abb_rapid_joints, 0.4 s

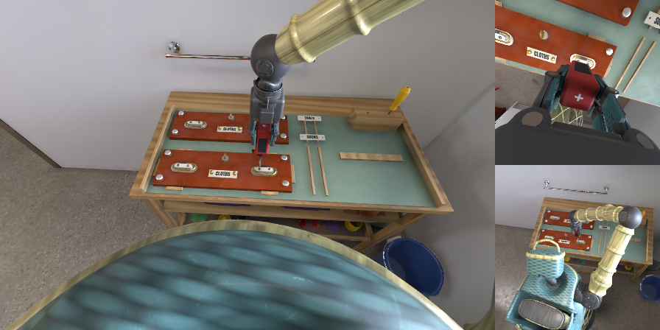R joints 135 12 49 120 -55 -49 69, 549 68 229, -1 2 -100, 17 -99 -2, 42. Torso joints 662. Base. Camera 119 16 699, 55 13 -82, 22 -97 0
MoveAbsJ [135.1,11.7,49.4,120.3,-55.5,-48.5,69.2], vmax, fine, tool0;
g_MoveTo 41.6;
Set_torso [662.1];
Set_base [0.0,0.0,0.0];

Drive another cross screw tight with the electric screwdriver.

MoveAbsJ [134.9,11.3,49.1,120.3,-55.8,-48.3,69.5], vmax, fine, tool0;
g_MoveTo 31.6;
